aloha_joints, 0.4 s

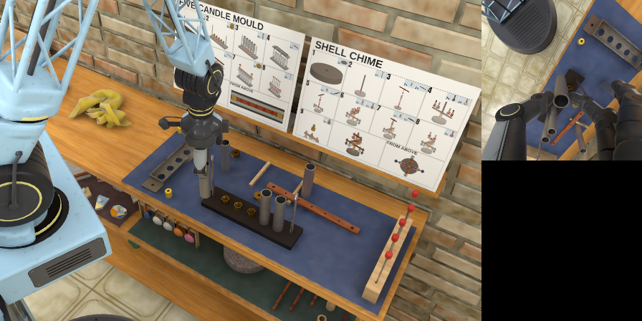R joints 8 24 17 137 -17 20 -28, 502 59 220, 1 2 -100, 62 79 2, 24, tips 0 -26 175, 30 98 175, 0 22 177, -30 99 175. Torso joints 594. Camera 79 -702 1078, 42 58 -70, 82 -57 1
[0.144, 0.411, 0.300, 2.398, -0.302, 0.344, -0.489, 0.16, 0.000, -0.026, 0.175, 0.030, 0.098, 0.175, 0.000, 0.022, 0.177, -0.030, 0.099, 0.175, 0.594]

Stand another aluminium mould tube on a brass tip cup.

[0.137, 0.515, 0.266, 2.273, -0.338, 0.371, -0.493, 0.06, 0.000, -0.013, 0.170, 0.030, 0.094, 0.177, 0.000, 0.003, 0.170, -0.030, 0.096, 0.176, 0.594]
